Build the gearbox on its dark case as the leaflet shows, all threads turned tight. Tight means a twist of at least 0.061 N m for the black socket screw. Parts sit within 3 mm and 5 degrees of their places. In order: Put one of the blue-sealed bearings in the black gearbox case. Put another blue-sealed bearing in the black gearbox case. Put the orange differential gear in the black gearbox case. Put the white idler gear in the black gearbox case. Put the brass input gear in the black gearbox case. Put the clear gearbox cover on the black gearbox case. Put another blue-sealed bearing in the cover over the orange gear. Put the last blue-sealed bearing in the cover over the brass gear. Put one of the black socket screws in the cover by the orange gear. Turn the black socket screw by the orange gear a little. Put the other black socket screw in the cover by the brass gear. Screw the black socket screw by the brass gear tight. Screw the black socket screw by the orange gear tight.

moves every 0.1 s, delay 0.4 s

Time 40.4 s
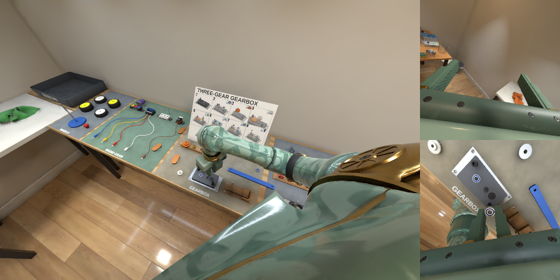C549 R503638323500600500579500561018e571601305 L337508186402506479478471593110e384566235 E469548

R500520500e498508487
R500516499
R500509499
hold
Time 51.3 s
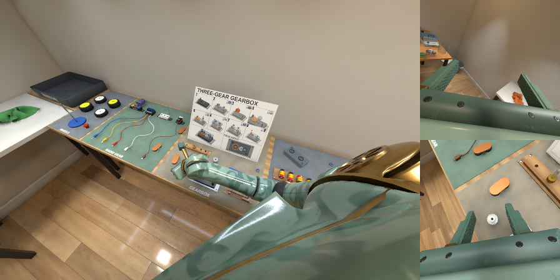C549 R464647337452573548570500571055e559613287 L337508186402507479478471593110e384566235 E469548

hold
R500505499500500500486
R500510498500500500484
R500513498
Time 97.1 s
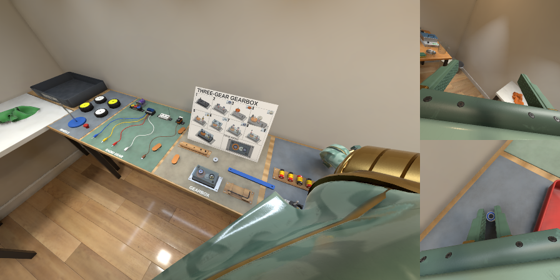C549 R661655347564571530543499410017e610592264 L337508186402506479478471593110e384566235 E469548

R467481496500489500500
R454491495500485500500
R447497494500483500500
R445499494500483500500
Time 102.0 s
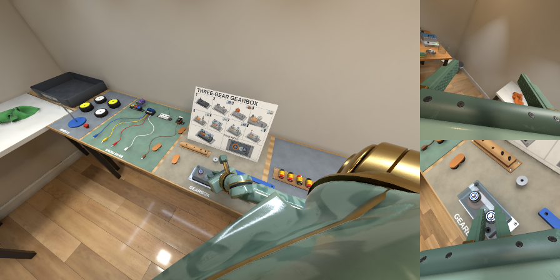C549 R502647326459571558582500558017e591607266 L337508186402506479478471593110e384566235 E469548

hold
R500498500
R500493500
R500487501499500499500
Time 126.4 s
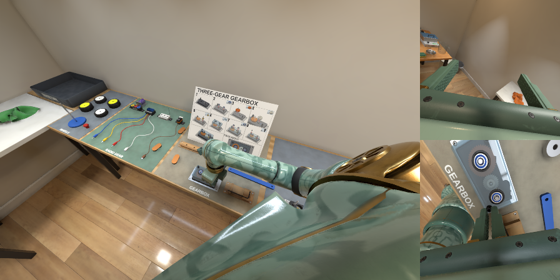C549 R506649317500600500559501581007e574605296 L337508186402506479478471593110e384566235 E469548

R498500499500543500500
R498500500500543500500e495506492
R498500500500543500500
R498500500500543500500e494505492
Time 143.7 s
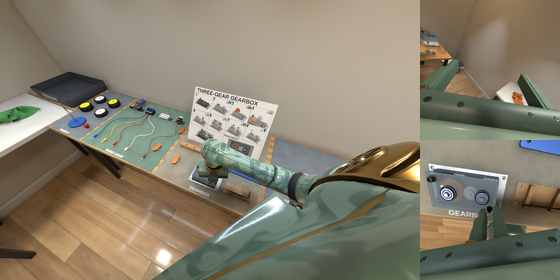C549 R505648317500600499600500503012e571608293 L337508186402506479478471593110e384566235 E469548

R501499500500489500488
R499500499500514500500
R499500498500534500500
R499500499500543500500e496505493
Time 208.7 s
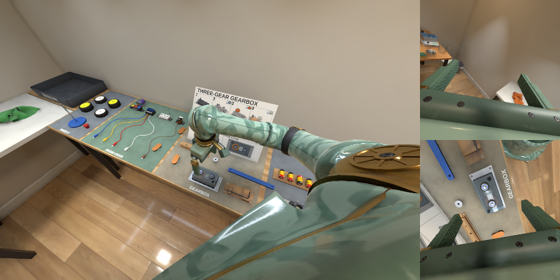C549 R497622326500600500445500416110e567586321 L337508186402506479478471593110e384566235 E469548

done
